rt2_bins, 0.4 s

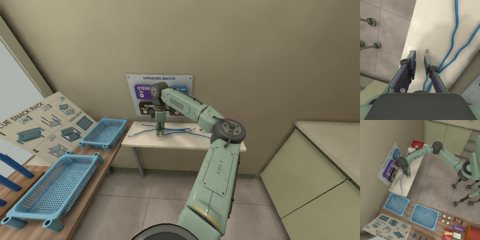R 778 -56 64, -5 11 -99, 100 1 -5, 20. Base. Head -16 38. Camera 239 -24 555, 76 -22 -61, -28 -96 0

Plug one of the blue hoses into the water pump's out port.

0 143 106 112 128 128 130 213 128 128 128 128 128
